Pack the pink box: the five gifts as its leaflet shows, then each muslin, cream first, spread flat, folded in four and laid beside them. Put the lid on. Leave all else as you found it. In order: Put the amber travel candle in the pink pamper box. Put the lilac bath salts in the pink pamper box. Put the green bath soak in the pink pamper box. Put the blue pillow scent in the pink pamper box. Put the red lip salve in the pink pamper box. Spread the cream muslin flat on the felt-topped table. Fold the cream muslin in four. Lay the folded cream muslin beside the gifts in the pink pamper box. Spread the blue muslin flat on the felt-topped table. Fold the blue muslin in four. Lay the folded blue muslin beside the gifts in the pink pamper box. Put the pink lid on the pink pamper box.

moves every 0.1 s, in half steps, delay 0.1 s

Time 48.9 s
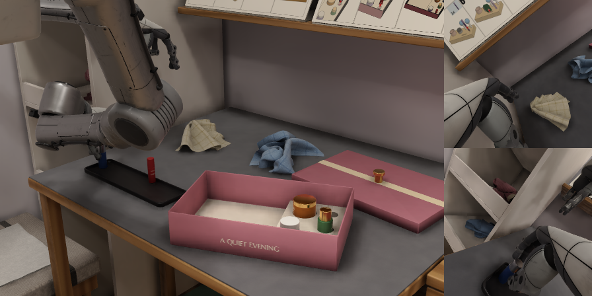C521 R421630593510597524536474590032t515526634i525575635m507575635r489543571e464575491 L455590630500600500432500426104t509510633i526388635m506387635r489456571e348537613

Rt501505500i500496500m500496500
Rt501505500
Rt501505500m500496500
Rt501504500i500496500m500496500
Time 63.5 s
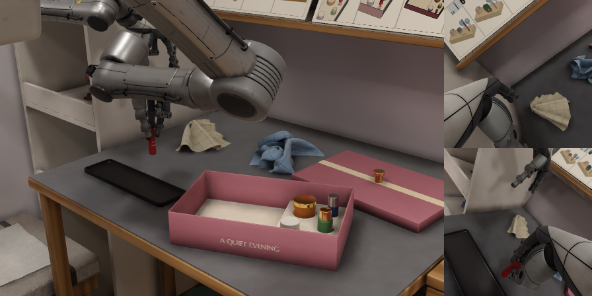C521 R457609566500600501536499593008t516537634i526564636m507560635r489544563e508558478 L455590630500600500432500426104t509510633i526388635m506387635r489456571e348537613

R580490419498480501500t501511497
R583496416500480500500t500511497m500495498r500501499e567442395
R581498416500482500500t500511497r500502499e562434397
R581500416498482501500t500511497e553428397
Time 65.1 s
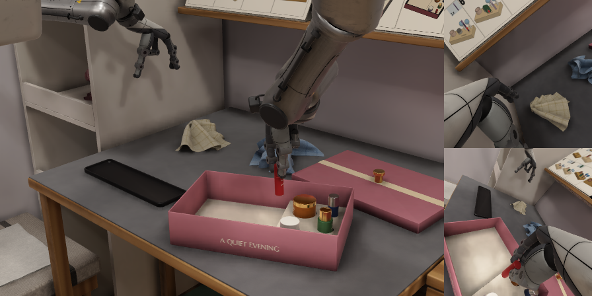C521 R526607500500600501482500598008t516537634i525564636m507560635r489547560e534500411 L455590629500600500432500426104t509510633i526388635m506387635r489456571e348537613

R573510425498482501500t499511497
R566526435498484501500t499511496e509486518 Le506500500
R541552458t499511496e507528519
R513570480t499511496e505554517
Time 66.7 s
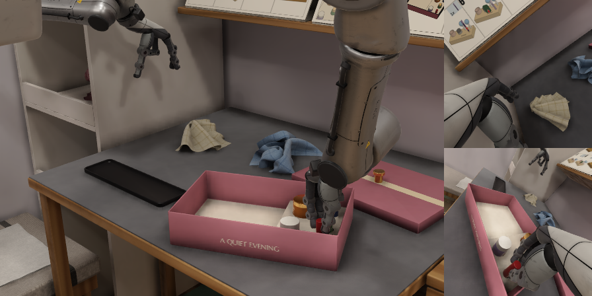C521 R541628485500600500469500595008t516537634i525564636m507560635r489547560e535505415 L455590629500600500432500426104t509510633i526388635m506387635r489456571e348537613

R498504501t498511497
Rt498511497
Rt498511497
Rt498511496
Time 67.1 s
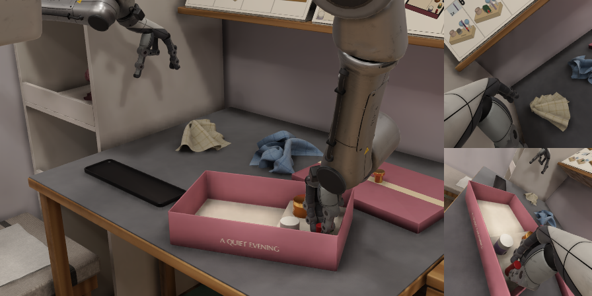C521 R541629485500600500470500595008t516537634i525564636m507560635r489547560e535508416 L455590629500600500432500426104t509510633i526388635m506387635r489456571e348537613

Rt498511496
R496498499t498511496
Rt498511497
Rt498511497
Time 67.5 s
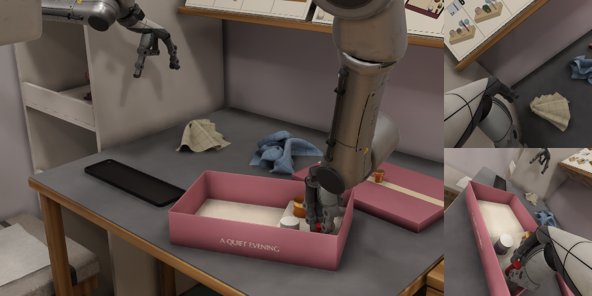C521 R541629485500600500470500595008t516537634i525564636m507560635r489547560e535508415 L455590629500600500432500426104t509510633i526388635m506387635r489456571e348537613

Rt498511497i499493498
Rt498509497i499494498m500497499
Rt497507498i500495498
Rt499504499i500498499m500499499
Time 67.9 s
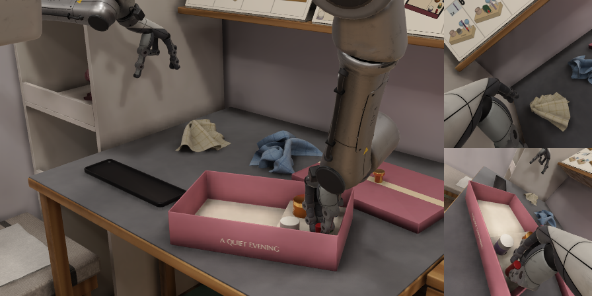C521 R541629485500600500470500595008t516537634i526563636m507560635r489547560e534508415 L455590629500600500432500426104t509510633i526388635m506387635r489456571e348537613

Rt500501500i499500500m500500499
R496498501t500499500i499501500m500501500
hold
Rt500499500i500501500m500501500
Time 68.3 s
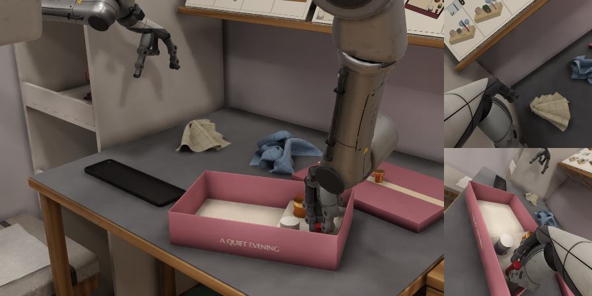C521 R541629485500600500470500595011t516535634i525565636m507561635r489547560e534508415 L455590629500600500432500426104t509510633i526388635m506387635r489456571e348537613

Ri500501500m500502500
Rt499496500i500505500m500506500
Rt499495500m500509500r500498505
Rm500507500
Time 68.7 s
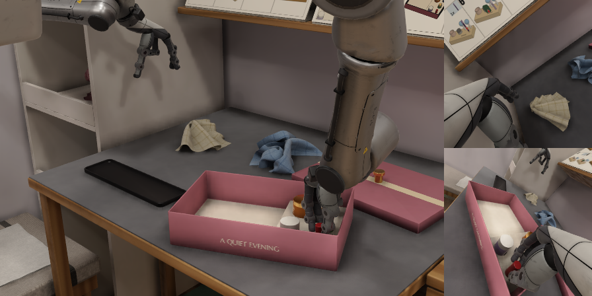C521 R541629485500600500470500595016t516533634i526568636m507565635r489547560e535508415 L455590629500600500432500426104t509510633i526388635m506387635r489456571e348537613

Rt500499500r500499506
R498476499t500501500r500499506
R498440499r500499505
R491420506502504499500t500497500i500503500m500503500r500498504
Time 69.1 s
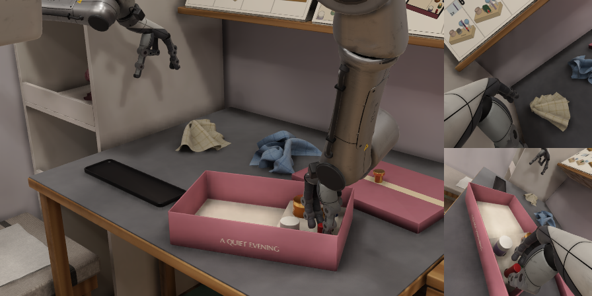C521 R541626485500600500469500595022t515531634i526570636m507570635r489545568e535506415 L455590629500600500432500426104t509510633i526388635m506387635r489456571e348537613

R475426517504512501500t499494500i500507500m500507500r500499502
R459446532506522500500t498491500i500510500m500510500 L506510482505504495500t501495501i500504501m500503500
R447468541506530500500t498489500i500511500m500511500 L523530453511510487500t501491501i500508501m500507500
R442482546508536500500t498489500i500511500m500511500 L537548428515516479500t502489500i500510500m500510500
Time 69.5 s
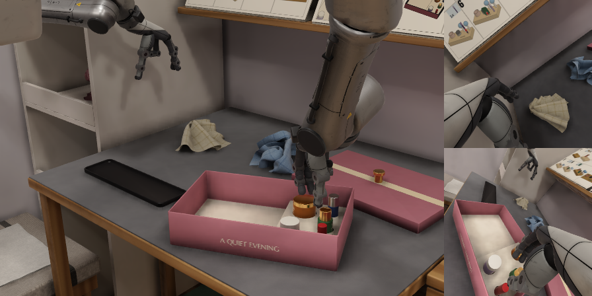C521 R535613490500600503480498598037t514524634i526578636m507578635r489543571e533498408 L456591627502600502431503428102t509507634i526390636m506389635r489456571e348538612

R439486549510538499500t498490500i500509500m500509500 L543556418519518476500t502490500i500510500m500511500
R440486549510540499500 L542558416521518476500t502491500i500509500m500511500e509576440
R441486551512540499500 L543558418520518474500t502490500i500510500m500511500e510574435
R445488558512538499500 L543560420518518475500t501495500i500510500m500510500e510574429
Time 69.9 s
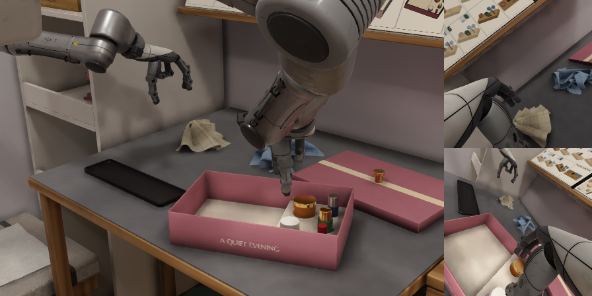C521 R523610500501600508508492599059t512513634i526588636m507589635r489543571e522516396 L466602611519597514424523439076t511495634i526403636m506403635r489456571e349553602

R449492567512532497500 L543560420518518475500t501496500i500503500m500505500e511572423
R455496582512522497500 L534550433515514479500t501497500i500503500m500504500e509558433
R464502598512512497500 L517528462509508487500t500495500
R473504610511504495500 Lt500501500i500500499m500501500
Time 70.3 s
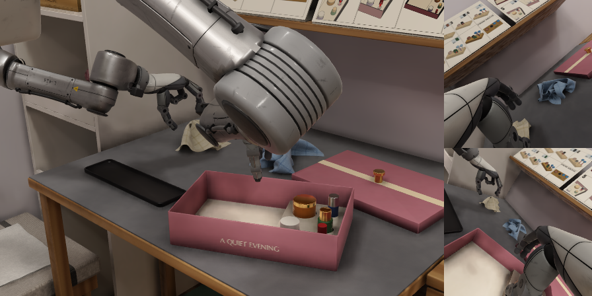C521 R514609515504599516527484595059t512513634i526589636m507589635r489543571e512539397 L475613597534591522423541451062t512488634i526410636m506410635r489456571e352567588

R478504613511500495500 Lt500499500i500501500m500501500
R480504611511500495500e491564591
R479506609512502497500e486560595 Li500501500
R477506609512502497500e480558596
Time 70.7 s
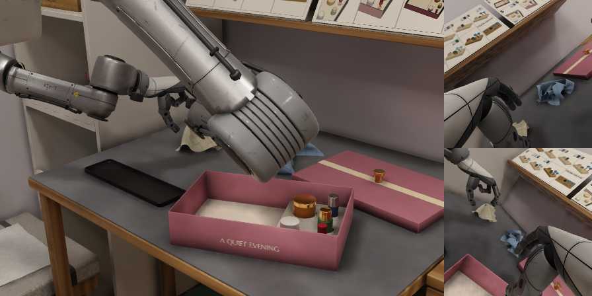C521 R510610539507597523528476593059t512513634i526589636m507589635r489543571e509555415 L476614597536591523423542452060t512487634i526411636m506412635r489456571e352568586

R479504609512500497500
R480504611511500495500
R480506611511502495500
R479506609511502495500
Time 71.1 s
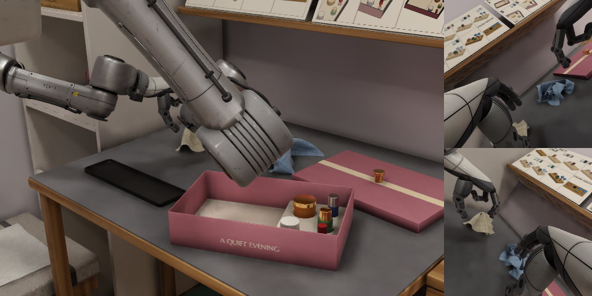C521 R506611563509595530528469591059t512513634i526589636m507589635r489543571e504566435 L476613597536591523423542452059t512487634i526411635m506412635r489456571e351568586

R482504610514500496500
R481506608514500496500e458522600
R481506608512502497500e454516601
R484504587509502496500e458512585
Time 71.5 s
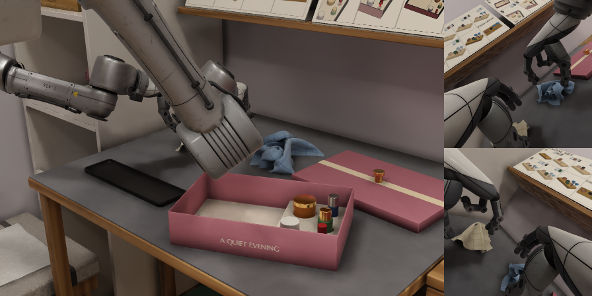C521 R502613586511592537528461588060t512513634i526589636m507589635r489543571e496573455 L476613597536591523423542452059t512487634i526411635m506412635r489456571e351568586

R489502546
hold
hold
hold
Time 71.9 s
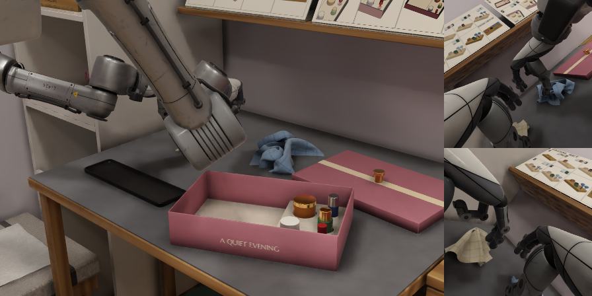C521 R500614596513591540528458587060t512513634i526589636m507589635r489543571e490574466 L475613597536591523424542452059t512487634i526411635m506412635r489456571e351568586

hold
hold
R501500498
L499496498
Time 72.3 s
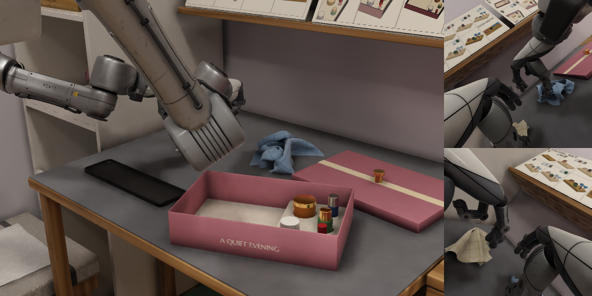C521 R501614596513591540528458586060t512513634i526589636m507589635r489543571e490574466 L476613597536591523423542452059t512487634i526411635m506412635r489456571e351568586

R501498498
hold
hold
L498498499
B507500506
